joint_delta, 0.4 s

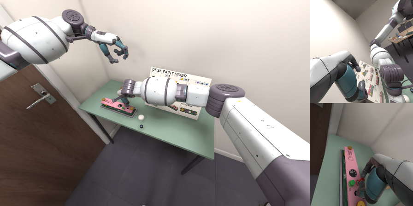R joints 95 4 -95 86 -135 55 -129, 675 317 63, 2 2 -100, 72 69 3, 3, tips 24 40 133, 27 72 136, 9 55 81. L joints 103 61 -71 86 141 -74 -69, 711 279 384, 1 -42 -91, -1 91 -42, 20, tips 24 -30 133, 25 -87 135, 9 -54 92. Torso joints 485. Base. Head 9 48. Camera 191 12 647, 67 11 -74, 16 -99 0

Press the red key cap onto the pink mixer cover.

R493501498498493492503498t501503499i500497499m500500500 L500500500500500500500501t500501500i501500500m500500500 B500500500 E500500
